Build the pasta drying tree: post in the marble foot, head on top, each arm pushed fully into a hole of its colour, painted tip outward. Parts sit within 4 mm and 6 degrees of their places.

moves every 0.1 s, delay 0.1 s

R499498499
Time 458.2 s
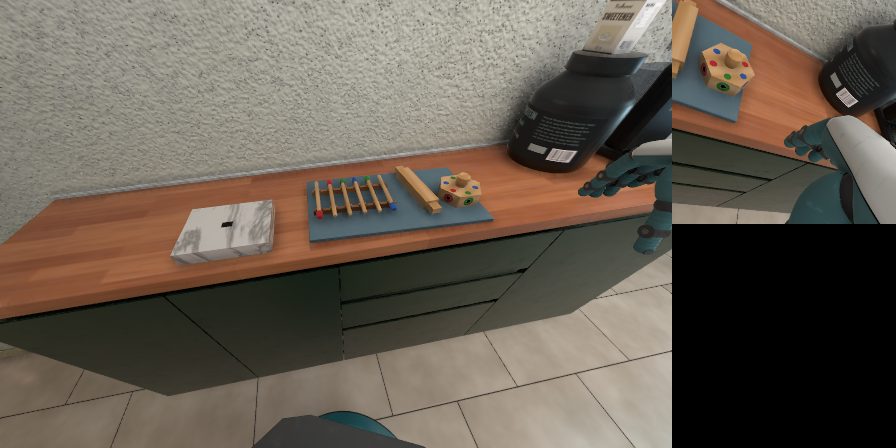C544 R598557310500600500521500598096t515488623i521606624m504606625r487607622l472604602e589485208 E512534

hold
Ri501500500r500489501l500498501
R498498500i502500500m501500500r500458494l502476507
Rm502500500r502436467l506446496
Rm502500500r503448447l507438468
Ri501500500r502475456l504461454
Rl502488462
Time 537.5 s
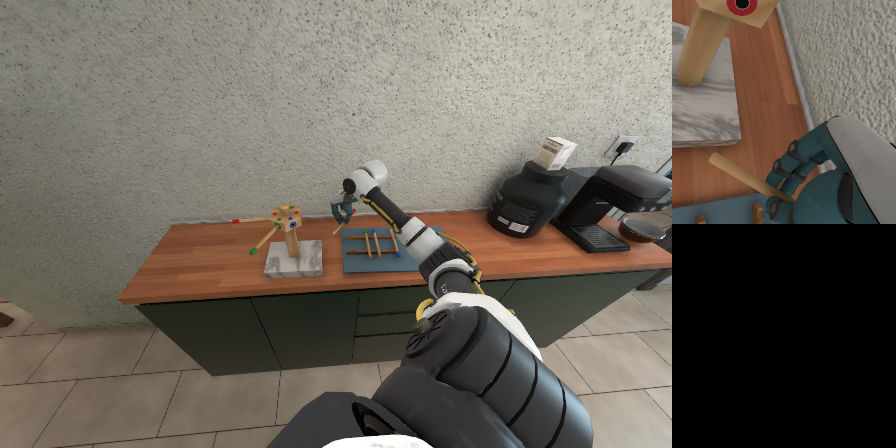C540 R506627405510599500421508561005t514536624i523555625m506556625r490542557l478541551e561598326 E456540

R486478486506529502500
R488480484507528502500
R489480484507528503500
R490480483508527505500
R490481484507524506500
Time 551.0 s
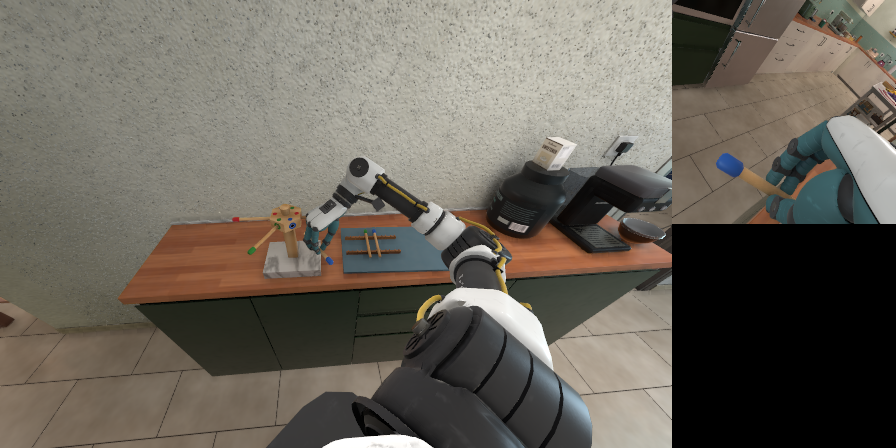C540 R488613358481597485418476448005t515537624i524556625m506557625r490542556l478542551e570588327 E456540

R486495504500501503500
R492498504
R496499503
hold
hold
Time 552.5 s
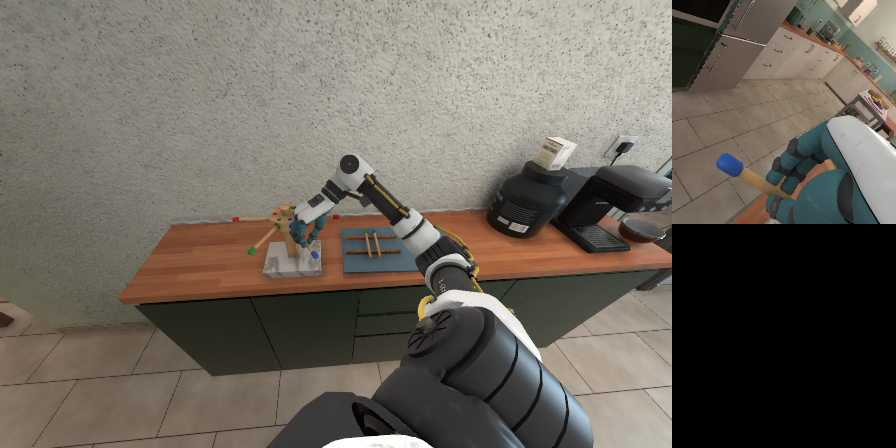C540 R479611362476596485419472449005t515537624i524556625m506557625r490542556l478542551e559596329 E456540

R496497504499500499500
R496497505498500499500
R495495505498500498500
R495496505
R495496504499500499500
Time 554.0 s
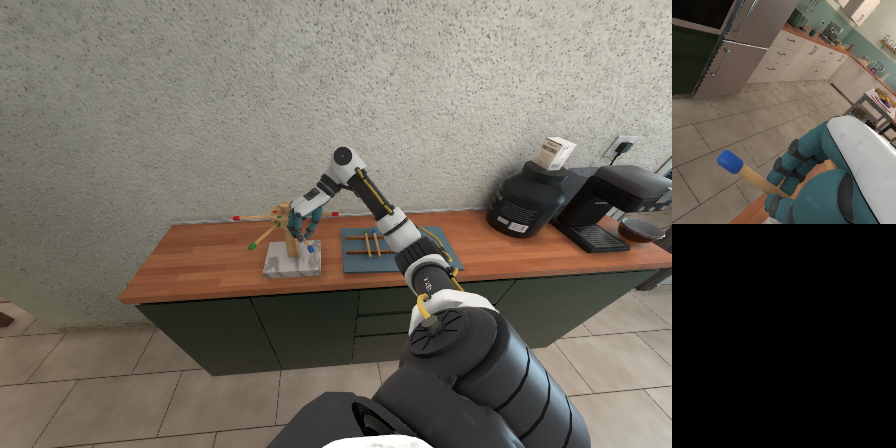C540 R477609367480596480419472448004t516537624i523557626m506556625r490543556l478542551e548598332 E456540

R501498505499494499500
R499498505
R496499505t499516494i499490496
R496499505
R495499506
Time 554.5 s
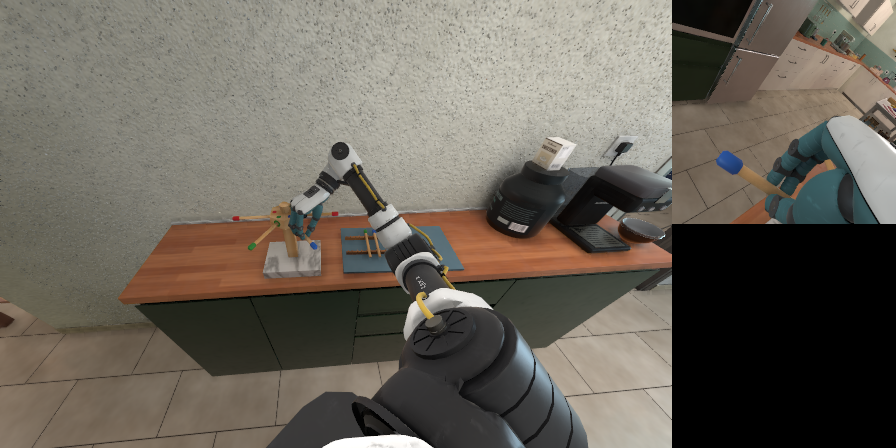C540 R478609369482596478423472443004t516537624i524557626m506556625r490543556l478542551e543598333 E456540

R495499506
R494499506
R494500506
R494499506
R495499506
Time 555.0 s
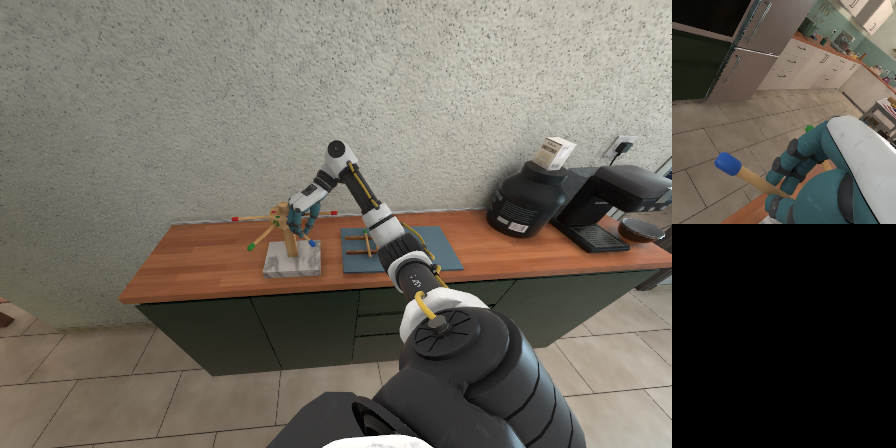C540 R476609371482596478423472443004t516537624i524556625m506557625r490543556l478542551e538598335 E456540

R496499505
hold
hold
hold
hold
R498499501496501506500
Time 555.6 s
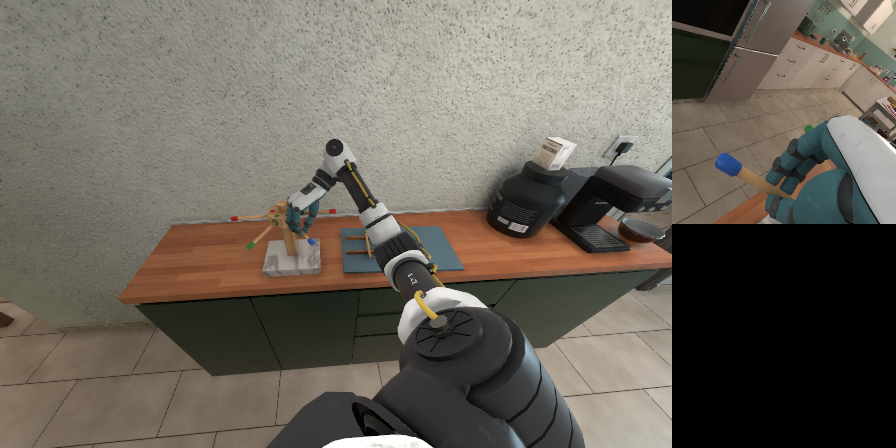C540 R476609372482596478423472443004t515537624i524556625m506557625r490543556l478542551e536597335 E456540

R498500502491503511500
R500500503489504513500
R500500502489505513500
R500500502490504514500
R500500502491503513500
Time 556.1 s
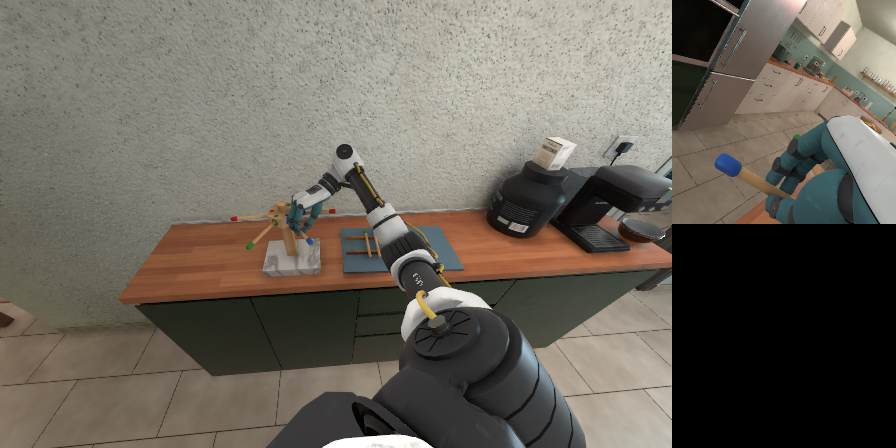C540 R475609372466588467426453451004t515537624i524556625m506557625r490543556l478542551e541597334 E456540

R498499501498501504500
R496498500505500493500
R495497499509499487500
R495497499510499486500
R495498499510499486500
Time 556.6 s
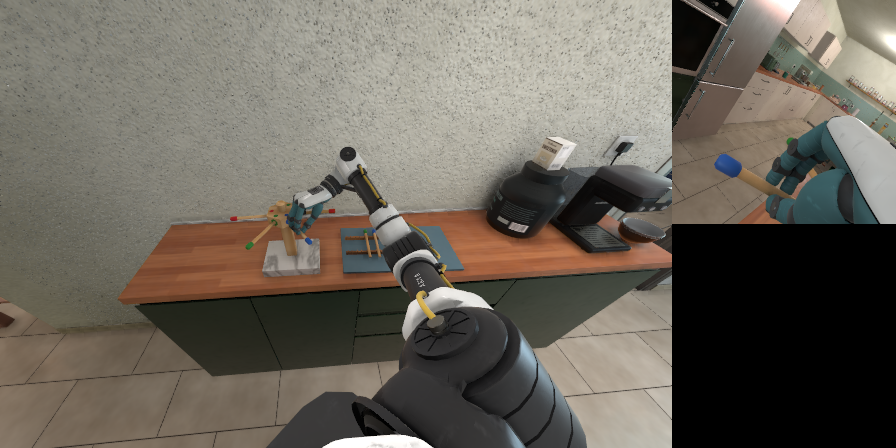C540 R474609373467589467425455452004t515537624i524556625m506557625r490543556l478542551e539597335 E456540

R495498500509499487500
R497499501503500496500
R500499502496501507500
R502500503491502513500
R502500504490502514500
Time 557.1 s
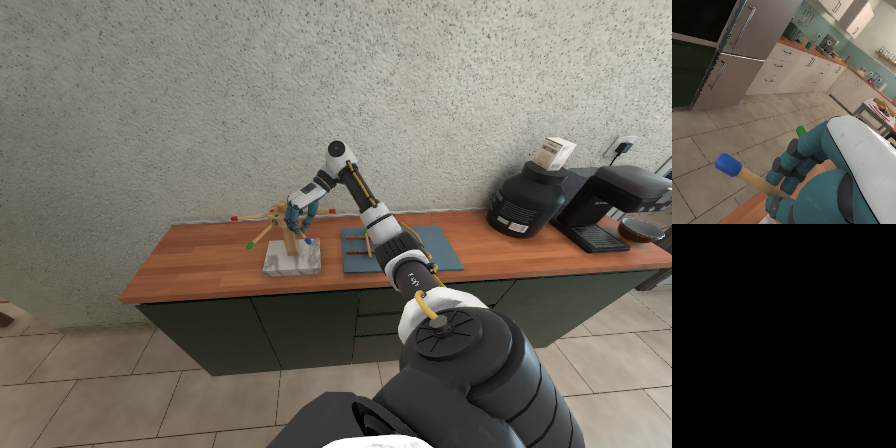C540 R474609373475593473422464449004t515537624i524556625m506557625r490543556l478542551e538597335 E456540

R501501503490501515500
R500501502492501513500
R498500501498501503500
R496498500505500493500
R495497499509499487500
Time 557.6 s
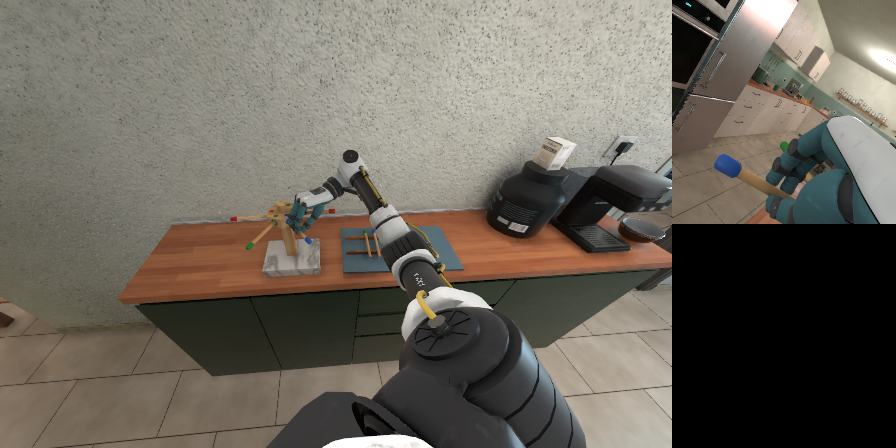C540 R474609374458582461430443456004t515537624i524556625m506557625r490543556l478542551e540596335 E456540

R495497500510499486500
R494497500510500486500
R495498500510500487500
R496498500507500491500
hold
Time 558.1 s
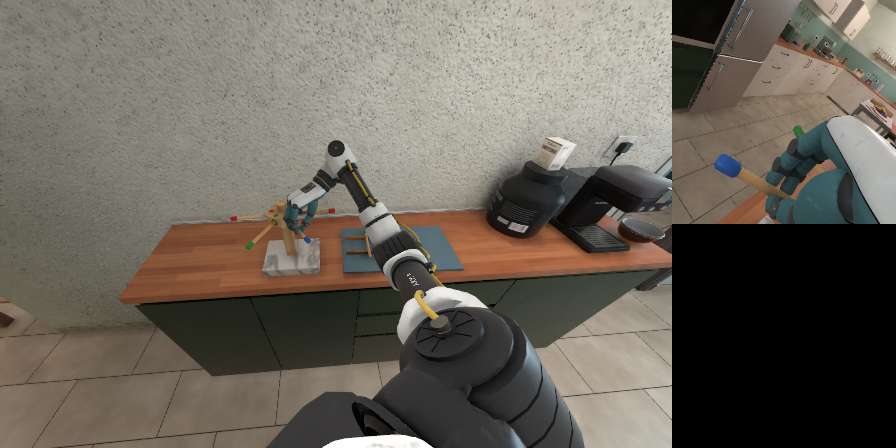C540 R473609374478594475421468448005t515537624i524556625m506557625r490543556l478542551e535597335 E456540

R499499501
hold
hold
R500500499
R502501497502501501500
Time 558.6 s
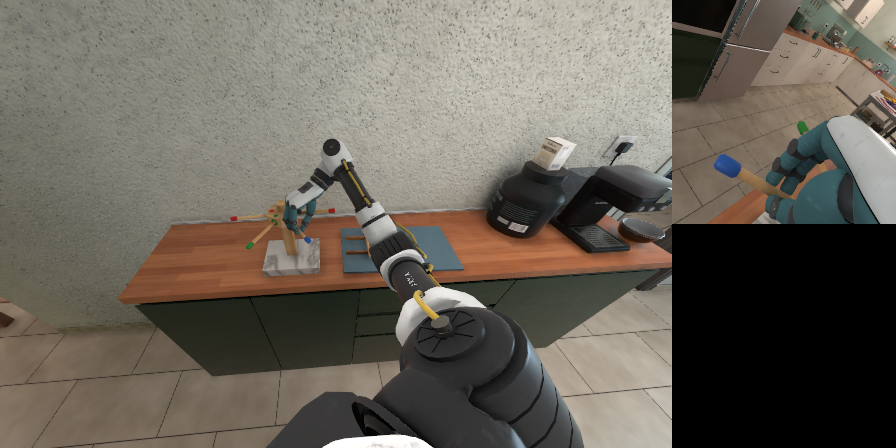C540 R473609374482596477420472447005t515537624i524556625m506556625r490543556l478542551e534597335 E456540

R504502495503501502500
R505502493503501503500
R505502492503501503500
R504501492t500513496i498494498m500493497
Rt500504499i500498499m500498499
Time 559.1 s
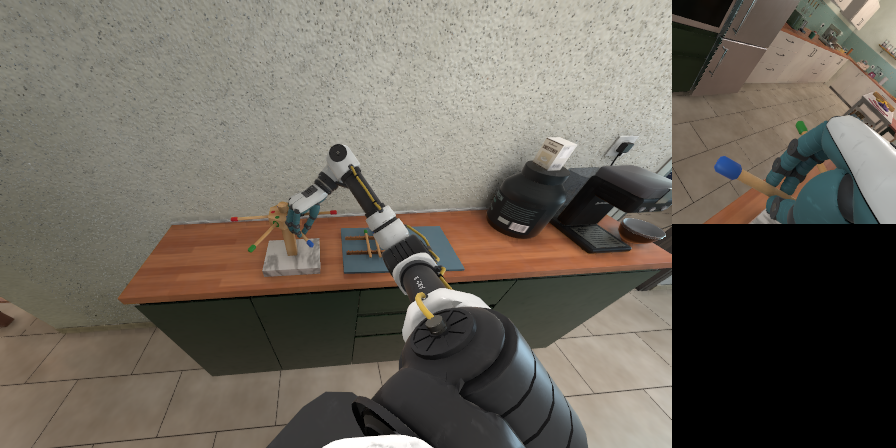C540 R475611371478596482420471447005t514536624i524555625m506556625r490543556l478542551e543599333 E456540

R501498497t500499500i500501500m500501500
Rt500497500i501504500m500503500
Rt500496500i500505500m500505500
hold
Ri500503500r500498502l501499502
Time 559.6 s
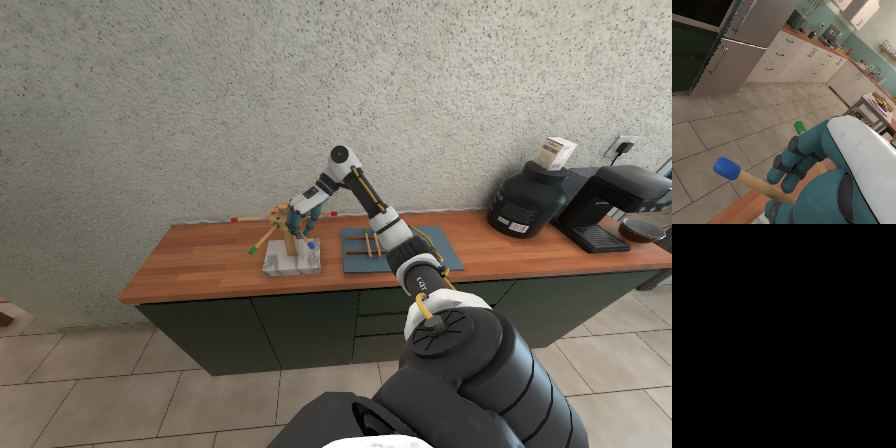C540 R476611371478596482420471447013t514532625i524560625m506560625r490543556l478542551e544598332 E456540

Rt501499499r500499504l500499503
Rr500498507l501498506
Rt501500500l500499504
Rr500500504
Ri499501500r500500502l500500502
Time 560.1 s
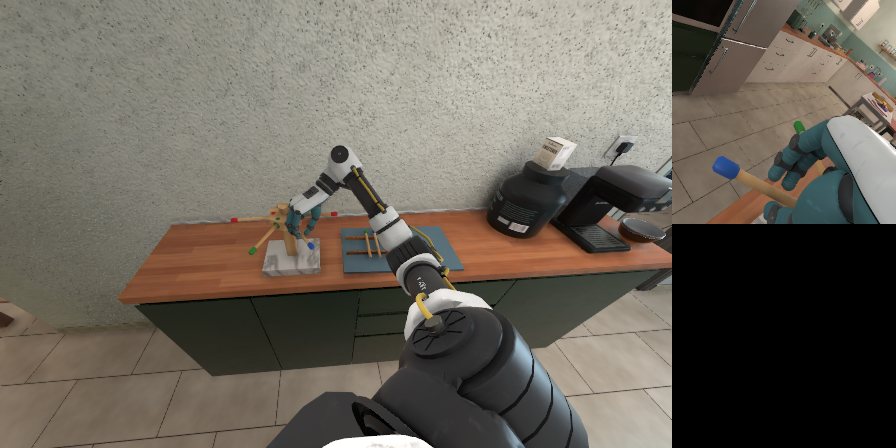C540 R476611371478596482420471447016t515531624i524562625m506562625r490541563l478540556e544598332 E456540

Rr500500502
hold
Rr500500502l501500501
Rr500499501
Rr500499501l500500501
R500499499l500499501
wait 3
R501493499
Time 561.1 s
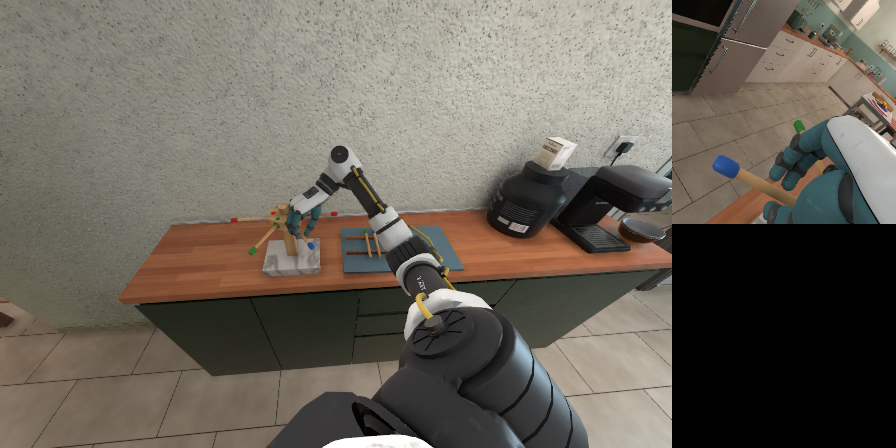C540 R476611371478596482420471447016t515531625i523563625m506562625r490540566l478539559e543598332 E456540

R504487501
R512482505501501500500
R523481510500503498500
R538486515500505496500
R551493518500507494500
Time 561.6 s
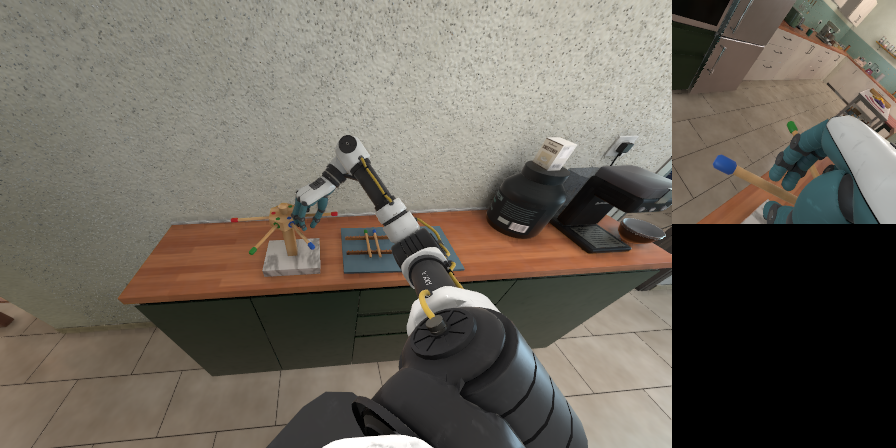C540 R483605375479596482418473449016t515531625i523563625m506562625r490540566l478539559e547594334 E456540

R556502518501508493500
R557507518501509493500
R553516518501510493500
R549525520502512493500
R540534524503513493500
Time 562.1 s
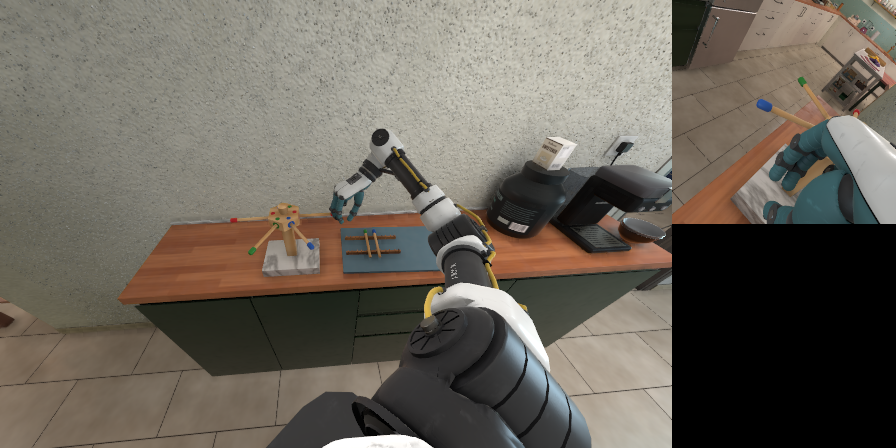C540 R510609385487598486409483463016t515531625i523563625m506562625r490540566l478539559e564583332 E456540

R534540528504514494500
R525543529505515495500
R521545528506515495500
R517541522505513495500
R515536517505510495500
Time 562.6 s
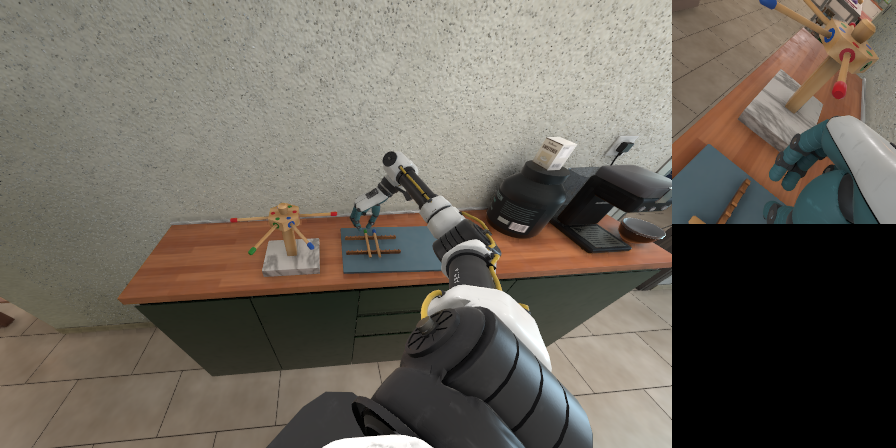C540 R526631400494600496401494486016t515531625i523563625m506562625r490540566l478539559e567585330 E456540

R512532511504508496500
R509529507503506497500
R506523503502504498500
R502515501
R500507499
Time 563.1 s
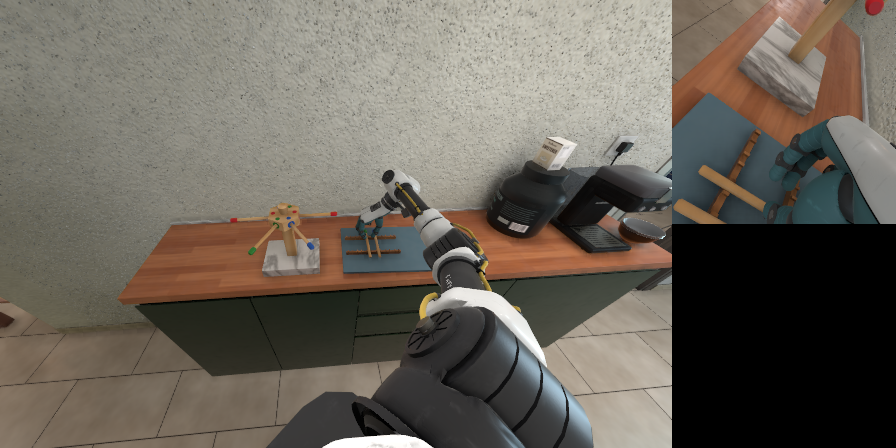C540 R532646405499600500400499497016t515531625i523563625m506562625r490540566l478539559e563591330 E456540

hold
hold
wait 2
R499502497
R499506497
R499513497
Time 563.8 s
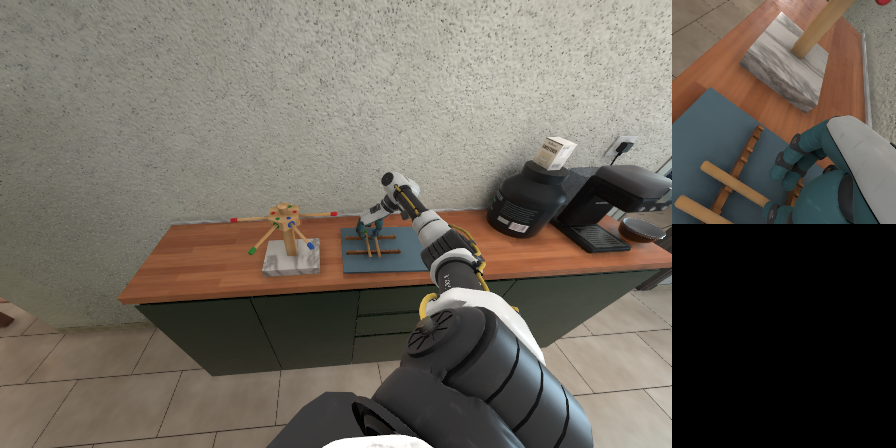C540 R532648405499600501400499497016t515531625i523563625m506562625r490540566l478539559e562592330 E456540

R499516498500500499500
R499515498
R499510498t500506500i500496500m500495500
R499504498500500500500
R500500497t500506500m500495500
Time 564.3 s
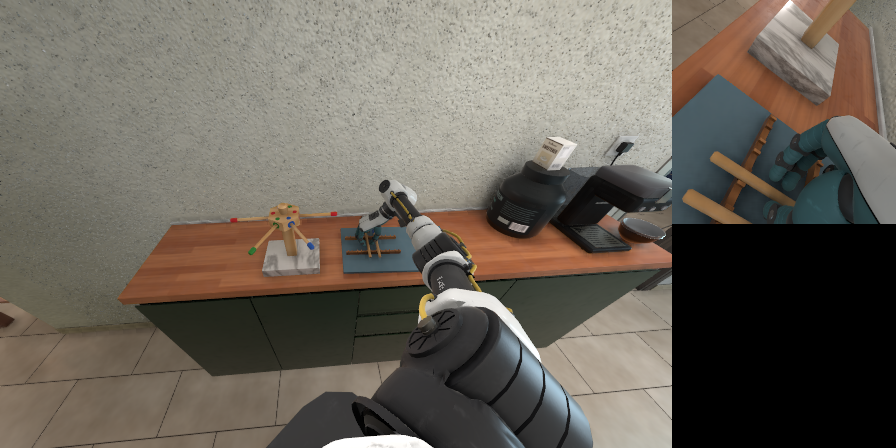C540 R531656405500600500400500497012t515534625i523561625m506560625r490540566l478539559e557595330 E456540

Rt500501499i500496500m500495500
Rm500499500
Ri500496500m500500499
hold
Rt501507498i500498499m500495498
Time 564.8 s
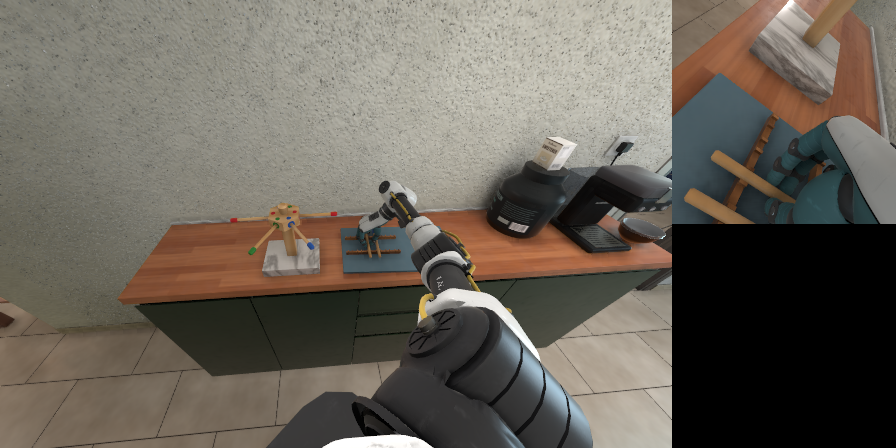C540 R531656405500600500400500497008t515534624i524557625m507557626r490540566l478539559e557595330 E456540

Rt502514496i499495498m499492497r500500497l501501498
Rt502519494i498493497m499490497
Rr500500497l501501497
Rt502516494m499491496r500500497
Rr500500497l500500498
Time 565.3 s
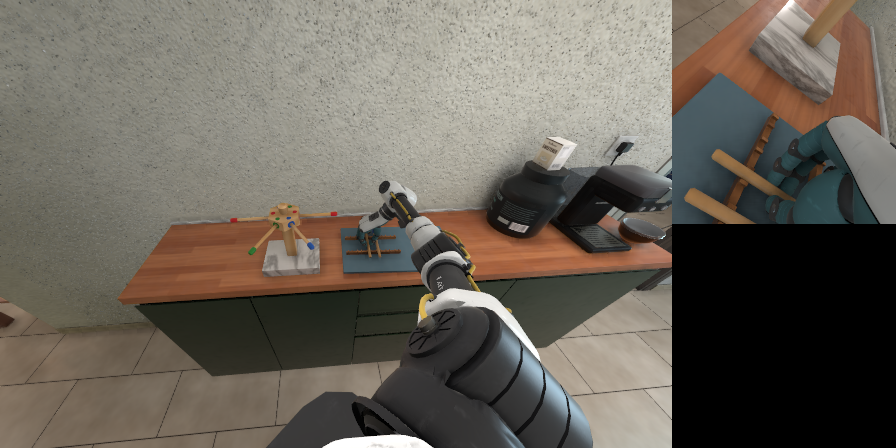C540 R531656405500600500400500497005t515536624i523556625m506556626r490540563l479540557e557595330 E456540

Rr500500497l500500498
hold
Rr500501497l500501498
R500493498
R499486498
R496475500500501500500r500501498l500501498
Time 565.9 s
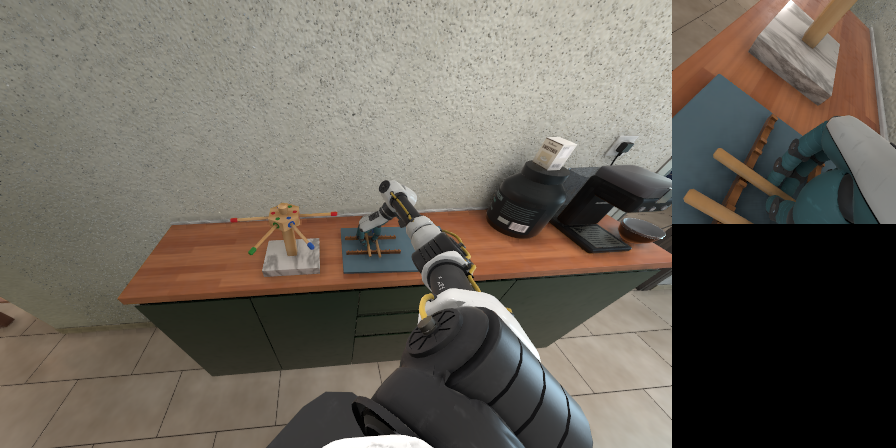C540 R532654405500600500400500497005t515536624i523556625m505556625r490541558l478541553e558594330 E456540

R491466502500502501500
R477461508500505502500
R464461513501508502500t501516495i499492497r500501499l500500499
R453463516501510503500
R450465518501511503500
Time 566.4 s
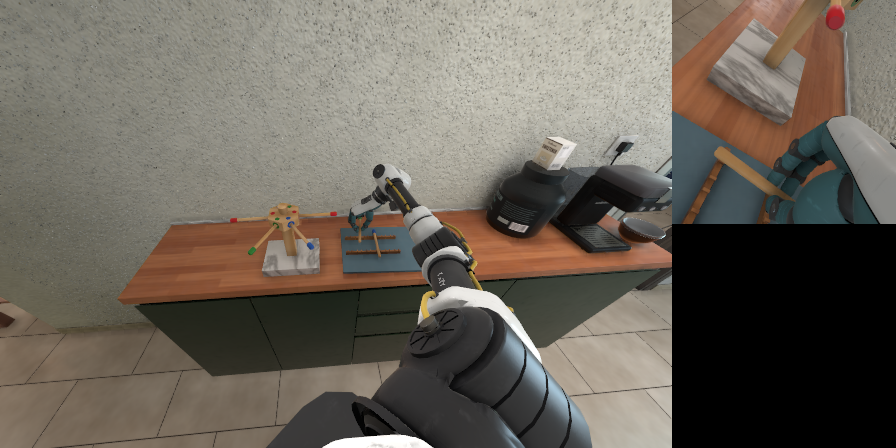C540 R521638410498600501400498505005t515536624i523556625m505556625r490542556l478542551e557592332 E456540

R449467518501511503500
R448468517501511503500
R448468516502512504500
R450469515502512504500
R453471512502512503500
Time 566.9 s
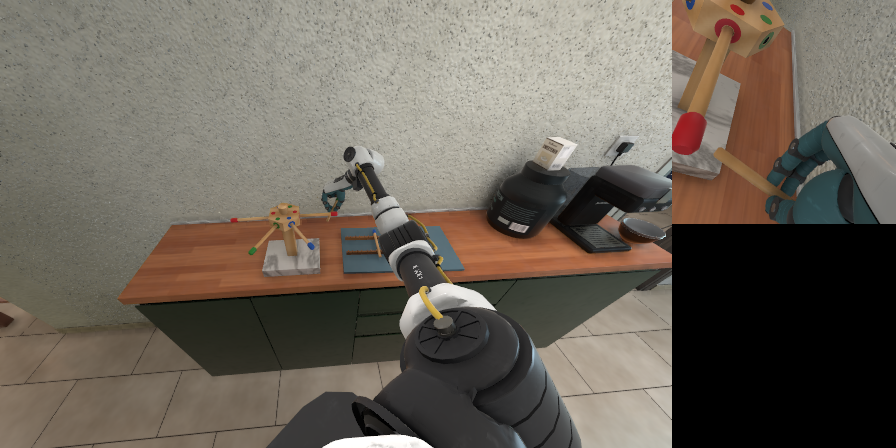C540 R495622419492600503404491525005t515536624i523556625m505556625r490542556l478542551e539591337 E456540

R458474508502510502500
R464477503502508502500
R469479499502507502500
R478485494502505502500
R486491490t500516494m500491495r499501500
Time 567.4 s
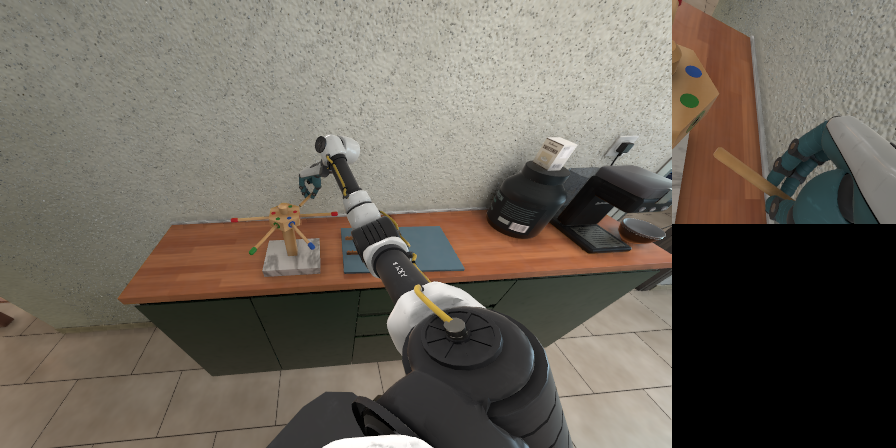C540 R475611423489599507409487540005t515536624i523556625m505556625r490542556l478542551e523589338 E456540

R494497490
R497498492
R499499495
hold
hold
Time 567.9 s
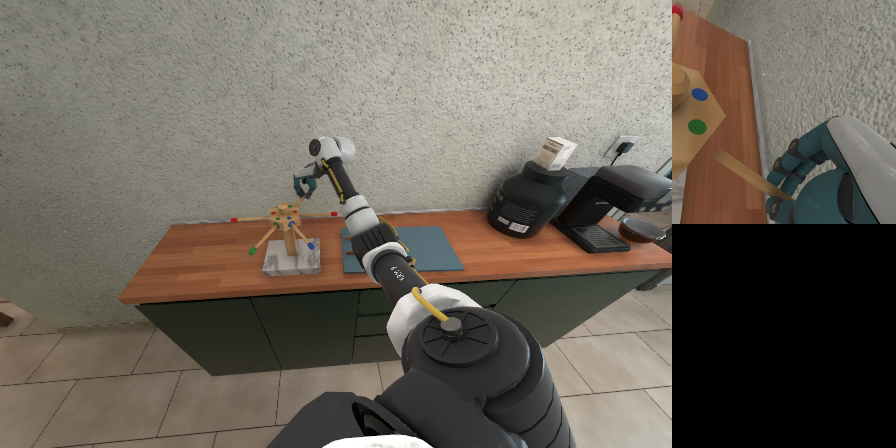C540 R473610420488599508410486540005t514536624i523556625m506556625r490543556l478542551e523592337 E456540

R498498495501499500500
R497497493
R497498492501499499500
R498498493
R498498494501500500500
R498498494
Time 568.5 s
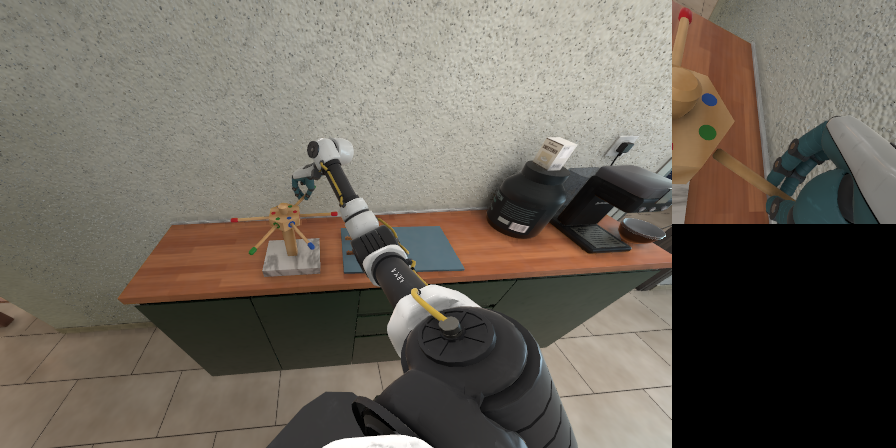C540 R472610418489599509409486539005t514536624i523556625m506556625r490543556l478542551e523594336 E456540

R498498492501500500500
R497497491
R496496491501500499500
R496497492501500499500
R497498493
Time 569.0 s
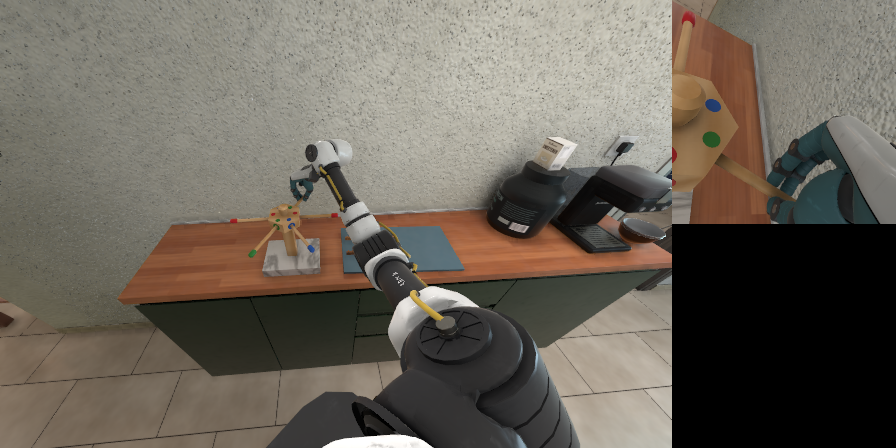C540 R471610416489599511409486539005t513536624i523555625m506556625r490543556l478542551e524597335 E456540

hold
hold
hold
R498498496498502492500
R497498496495504483500
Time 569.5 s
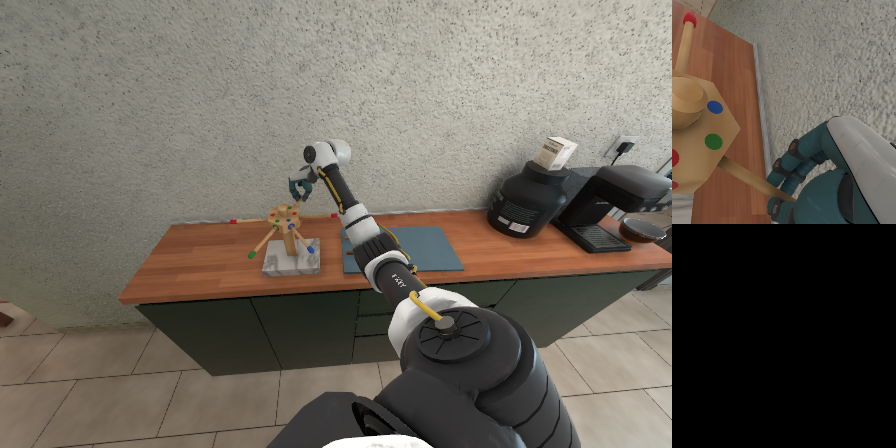C540 R470610414491599511409487539005t513536624i523555625m506556625r490543556l478542551e524597334 E456540

R495497496493506478500t503516494i499494498m500490495
R495498495493506477500
R496499495492504478500
R496499495492502481500
R498497494497500494500
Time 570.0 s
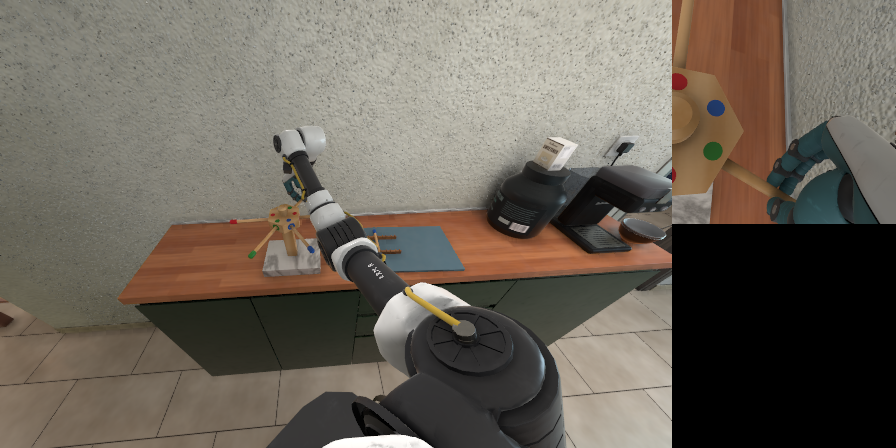C540 R470610414527596498415524546005t513536624i523555625m507556625r490543556l478542551e504587335 E456540

R501497493505499509500
R505498493509499518500
R505498493510498521500
R503498493509498521500
R501499493509498521500
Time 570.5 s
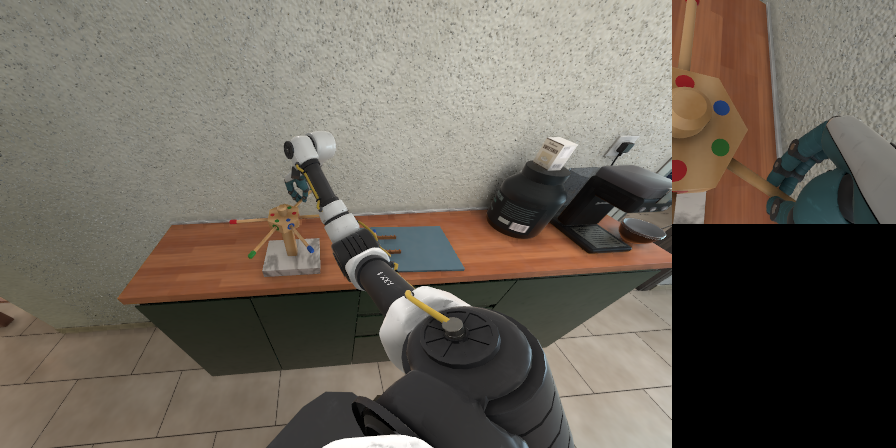C540 R471609412504599510411499546005t514536624i523556625m507556625r490543556l478542551e517598333 E456540

R500499493509499521500
R501499493510499522500t503516495m498490495
R502499493510498522500
R502500493510498522500
R502500493509498522500
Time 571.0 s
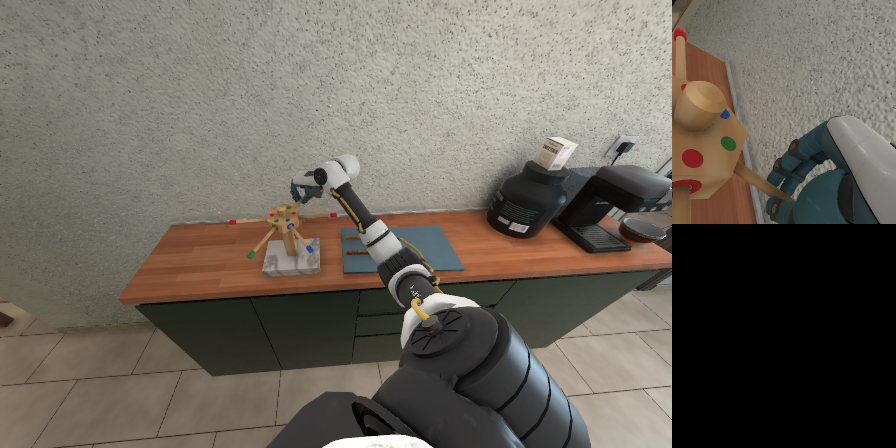C540 R470609411472593525416464541005t514536624i523556625m506556625r490543556l478542551e539605329 E456540

R501500493508498521500
R499499494503499507500
R496498496496501492500
R492496497491501482500
R492497497490501479500
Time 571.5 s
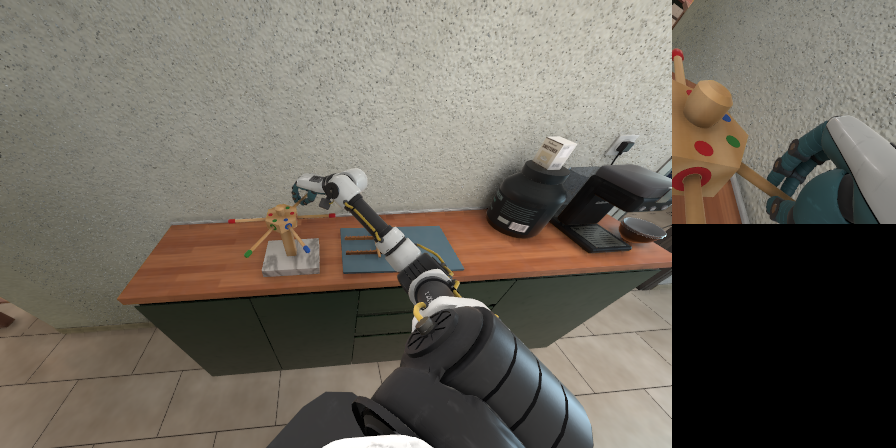C540 R470610410462588529421453539005t514536624i523556625m506555625r490543556l478542551e550606325 E456540

R493497497490501478500
R495497497490501479500
R495497497490501479500
R495498496490501478500
R494499496490501478500
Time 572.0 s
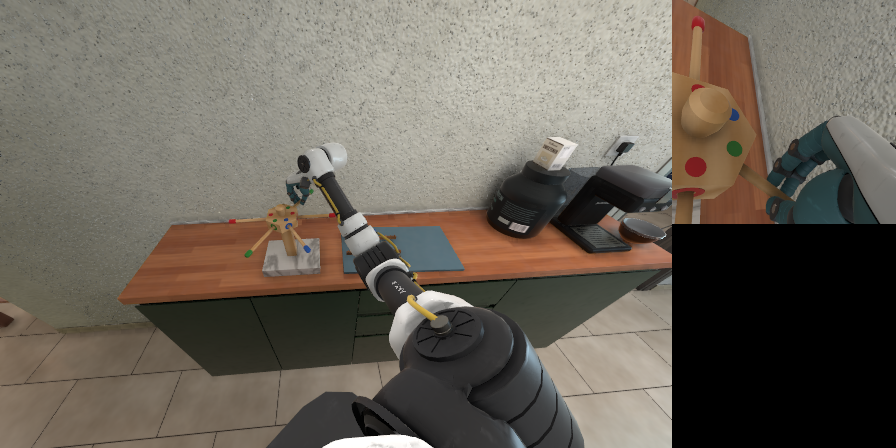C540 R469610410497599513411491545005t514536624i523556625m506555625r490543556l478542551e525602331 E456540

R494499496490501478500
R494499496490501478500
R494499495491501480500
R497499493497500493500
R501498492504499508500
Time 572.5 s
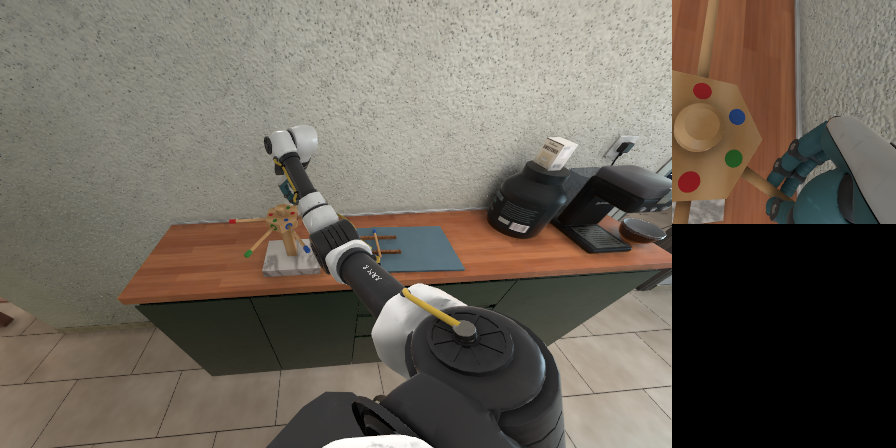C540 R468610409531595496416529546005t514535624i523555625m506555625r490543556l478542551e500587333 E456540

R504498493509499518500
R504498493509499520500
R502498493506499514500
R499499494502499506500
hold
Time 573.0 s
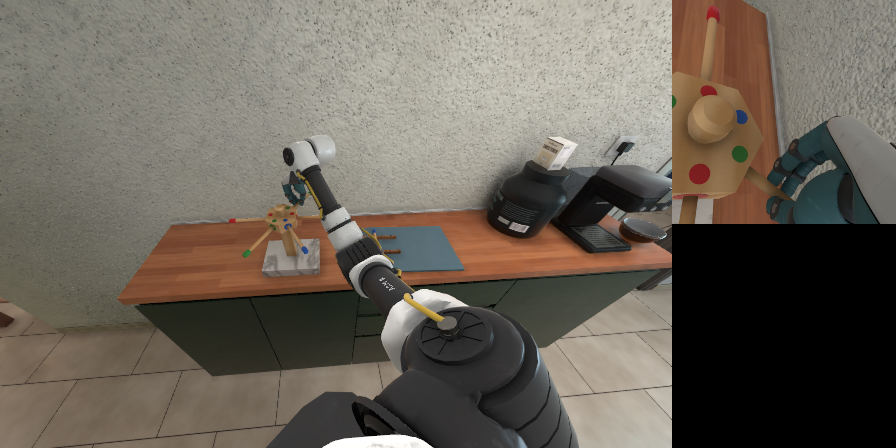C540 R468609408507599508411502546005t514536624i523556625m506555625r490543556l478542551e514599332 E456540

hold
hold
hold
hold
R500499499499499501500
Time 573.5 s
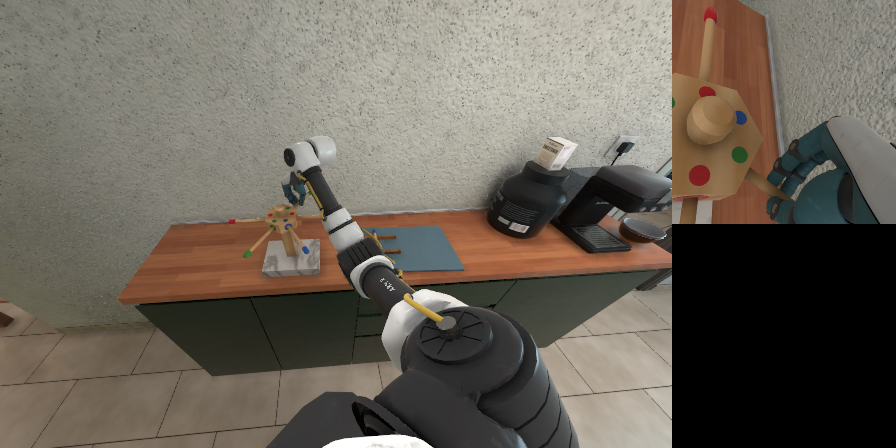C540 R468610408507599508411502546005t514536624i523556625m506555625r490543556l478542551e515599331 E456540

R501500501498498502500
R502501504497497502500
R503501506497497502500
R503502507498497502500
R503501506498498502500t502512496i499494498m500492496
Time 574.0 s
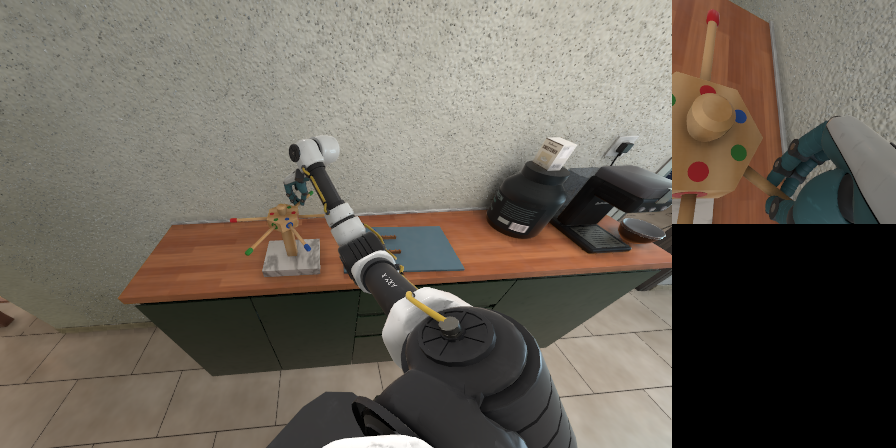C540 R469611411503600504409501542005t515536624i523556625m506555625r490543556l478542551e516596334 E456540

Rt501504499i500498499m500497499
Rt500499500i500501500m500501500
R500497498t500497500i500503500m499503500
Rt500496500i500505500m500505500
hold
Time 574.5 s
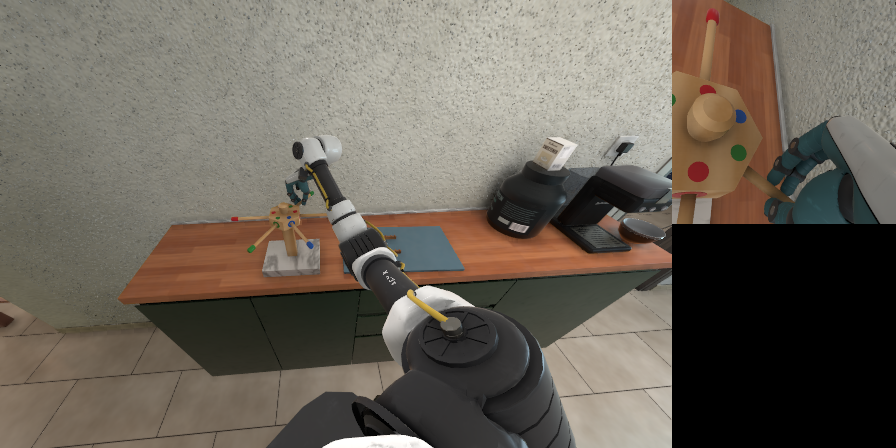C540 R470611412502600503409501541010t515533625i523558625m506557625r490543556l478542551e516595335 E456540

Rm500504500r500499502l500499501
Rm500502500r500500504l501497503
Rr500499504l500499504
Rr501497504l501499503
Rr501498504l500501504
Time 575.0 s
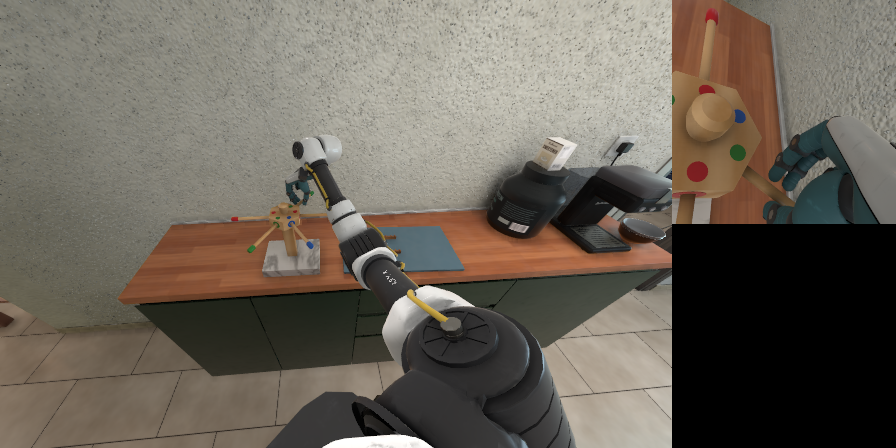C540 R470611412502600503409501541016t515531625i524562625m506562625r490542560l478540554e516595335 E456540

Rr500498504l501499504
Rr500500502l501499504
Rr500500502
R500495498
R500490498r500500502
